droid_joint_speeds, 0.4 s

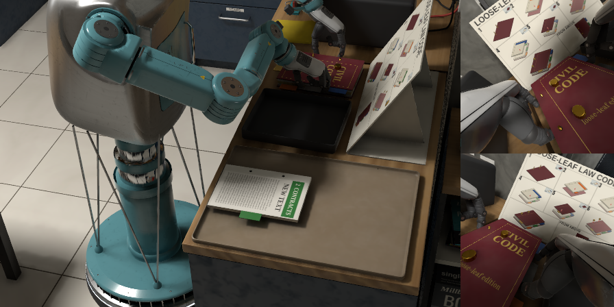R joints 70 -7 -87 85 21 -80 103, 469 178 33, 2 33 -94, 100 -6 0, 35, tips 15 13 124, 15 81 126, 6 44 74. L joints 84 81 -99 116 52 -37 53, 476 353 32, -1 -13 -99, -100 5 1, 35, tips 15 -12 125, 15 -81 126, 6 -44 74. Torso joints 256. Base. Camera 806 -1446 1143, -27 73 -63, 95 30 -5

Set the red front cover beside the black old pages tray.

[0.01, -0.04, -0.02, -0.05, 0.01, 0.01, 0.01, 0.64, 0.000, 0.000, 0.000, 0.000, 0.000, 0.000, 0.000, 0.000, 0.000, 0.00, -0.02, 0.01, 0.03, -0.04, -0.04, 0.06, 0.64, 0.000, 0.000, 0.000, 0.000, 0.000, 0.000, 0.000, 0.000, 0.000, -0.001, 0.000, 0.000, 0.000]
